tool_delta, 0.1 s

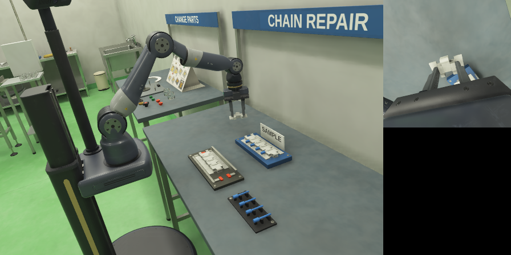R 139 514 1211, 0 100 -5, 100 -1 -4, 41. Base. Camera 614, -6 41 91, 99 15 0

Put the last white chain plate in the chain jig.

R448484502503500547490 B500500500
